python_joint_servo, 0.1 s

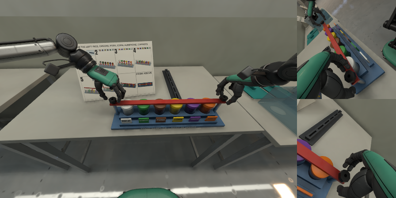R joints 129 93 -112 125 73 -67 33, 465 -353 119, -1 -3 -100, 100 2 -1, 44, tips 15 17 124, 24 77 125, 6 76 125, -10 41 64, -22 39 58. L joints 121 53 -110 99 135 -66 -63, 474 138 121, -1 1 -100, 14 99 1, 45, tips 14 -17 124, 24 -77 125, 6 -77 125, -10 -41 64, -22 -39 58. Torso joints 212. Base. Head -2 34. Camera 159 -3 414, 72 -3 -69, -4 -100 1
right.servo_j([2.256, 1.622, -1.956, 2.177, 1.269, -1.169, 0.584])
right.gripper.move(0.044)
right.move_thumb(0.015, 0.017, 0.124)
right.move_index(0.024, 0.077, 0.125)
right.move_middle(0.006, 0.076, 0.125)
right.move_ring(-0.010, 0.041, 0.064)
right.move_little(-0.022, 0.039, 0.058)
left.servo_j([2.104, 0.928, -1.926, 1.721, 2.349, -1.160, -1.107])
left.gripper.move(0.045)
left.move_thumb(0.014, -0.017, 0.124)
left.move_index(0.024, -0.077, 0.125)
left.move_middle(0.006, -0.077, 0.125)
left.move_ring(-0.010, -0.041, 0.064)
left.move_little(-0.022, -0.039, 0.058)
torso.move(0.212)
base.move(0.000, 0.000, 0.000)
head.move(-0.040, 0.602)

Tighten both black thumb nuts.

right.servo_j([2.300, 1.634, -1.989, 2.027, 1.656, -1.075, -0.111])
right.move_middle(0.006, 0.077, 0.125)
right.move_ring(-0.010, 0.041, 0.066)
right.move_little(-0.021, 0.040, 0.060)
left.servo_j([2.268, 1.038, -2.068, 1.932, 2.159, -0.890, -0.591])
left.move_thumb(0.015, -0.017, 0.124)
left.move_index(0.024, -0.077, 0.126)
left.move_ring(-0.010, -0.041, 0.066)
left.move_little(-0.021, -0.039, 0.059)
torso.move(0.209)
head.move(-0.038, 0.600)
